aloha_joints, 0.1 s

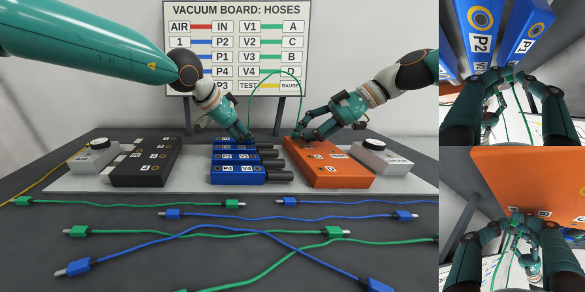R joints 67 60 -68 68 -52 46 2, 610 -231 67, 32 64 -70, -94 15 -29, 11, tips 0 -15 144, 12 7 143, -12 20 147. L joints 84 32 -84 74 -105 29 79, 610 -67 65, 43 -56 -71, 90 31 30, 11, tips 0 15 144, 12 -6 144, -12 -21 147. Torso joints 484. Base. Head 0 29. Camera 199 0 247, 88 0 -48, 0 -100 0
[1.464, 0.553, -1.469, 1.286, -1.828, 0.509, 1.376, 0.09, 0.000, 0.015, 0.144, 0.012, -0.006, 0.144, -0.012, -0.021, 0.147, 1.168, 1.053, -1.195, 1.186, -0.908, 0.808, 0.026, 0.09, 0.000, -0.015, 0.144, 0.012, 0.007, 0.143, -0.012, 0.020, 0.147, 0.484, 0.000, 0.000, 0.000, 0.001, 0.500]

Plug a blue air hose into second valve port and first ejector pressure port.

[1.475, 0.635, -1.462, 1.411, -1.876, 0.536, 1.451, 0.17, 0.000, 0.020, 0.145, 0.012, -0.019, 0.147, -0.012, -0.019, 0.146, 1.166, 1.122, -1.182, 1.244, -0.896, 0.829, 0.037, 0.17, 0.000, -0.020, 0.145, 0.012, 0.018, 0.146, -0.012, 0.019, 0.146, 0.484, 0.000, 0.000, 0.000, 0.001, 0.500]
